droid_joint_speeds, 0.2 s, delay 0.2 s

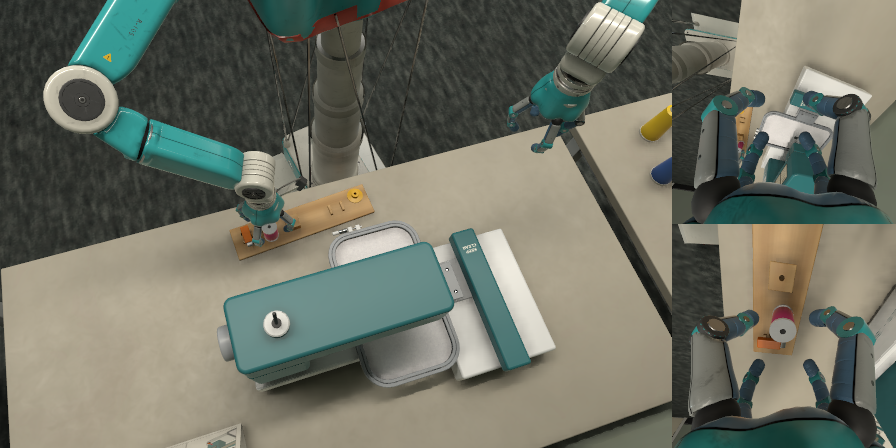R joints 46 68 -85 111 -120 58 -76, 331 -350 91, 1 -1 -100, 73 -68 1, 72, tips 0 -43 123, 43 0 123, 0 43 123, -43 0 123. L joints 90 39 -78 85 -83 87 119, 495 115 368, -1 0 -100, 57 82 0, 57, tips 0 35 123, 35 0 123, 0 -35 123, -35 0 123. Torso joints 587. Base. Camera 740 -418 1066, -32 19 -93, 46 89 2

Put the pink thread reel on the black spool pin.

[-0.09, -0.14, -0.03, -0.22, -0.06, -0.11, -0.06, 0.72, 0.000, 0.038, 0.000, -0.034, 0.000, 0.001, 0.000, -0.034, 0.001, 0.034, 0.000, 0.001, 0.00, 0.00, 0.00, 0.00, 0.00, 0.00, 0.00, 0.55, 0.000, 0.000, 0.000, 0.000, 0.000, 0.000, 0.000, 0.000, 0.000, 0.000, 0.000, 0.000, 0.000, 0.000, 0.000, 0.00]
